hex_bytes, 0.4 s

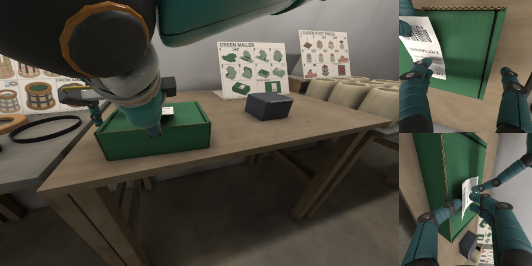R -97 107 264, -18 57 81, -20 -82 53, 13, tips 0 -15 145, 12 15 147, -12 15 147. L -190 132 323, 23 97 9, -95 25 -20, 126, tips 0 75 146, 12 -69 148, -12 -71 148. Base. Head -15 31. Camera 995, 0 52 86, 100 0 0

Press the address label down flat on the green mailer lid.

8067D4813800800800E5D8008008008008008008008008008AD8148A57F87F98010008008008008007F17F6800800800800800800800800
